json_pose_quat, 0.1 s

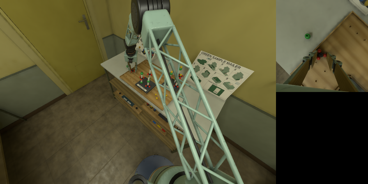R 814 659 39, 18 5 -98, 29 -96 0, 45. Base. Camera 47 241 784, 54 25 -80, 42 -91 0
{"arm": {"position": [0.814, 0.659, 0.039], "rotation": [0.013, -0.985, -0.146, -0.094], "gripper": 0.045}, "base": [0.000, 0.000, 0.000]}

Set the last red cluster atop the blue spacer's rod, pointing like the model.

{"arm": {"position": [0.814, 0.658, 0.070], "rotation": [0.013, -0.985, -0.146, -0.095], "gripper": 0.041}}
